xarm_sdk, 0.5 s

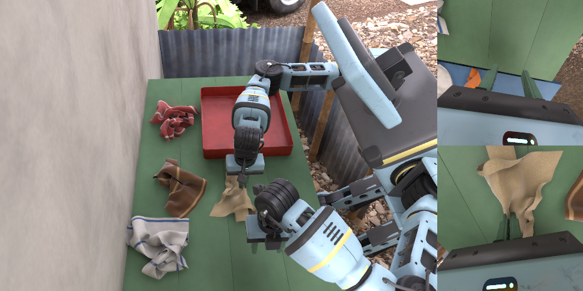R 522 45 42, 1 1 -100, 100 0 1, 3. L 498 326 153, 0 -1 -100, -100 1 0, 50. Base. Camera 642 735 974, -4 -68 -73, -100 6 0
right.set_servo_cartesian([521.6, 45.0, 41.6, 179.4, -0.5, 89.9])
right.set_gripper_position(21)
left.set_servo_cartesian([498.4, 325.7, 152.6, -179.9, -0.4, -90.6])
left.set_gripper_position(389)
base.move(0.0, 0.0, 0.0)

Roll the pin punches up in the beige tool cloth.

right.set_servo_cartesian([521.6, 45.1, 36.5, 179.4, -0.6, 89.9])
right.set_gripper_position(230)
left.set_servo_cartesian([498.4, 321.7, 150.6, -179.9, -0.4, -90.6])
left.set_gripper_position(428)
base.move(0.1, 0.0, 0.0)
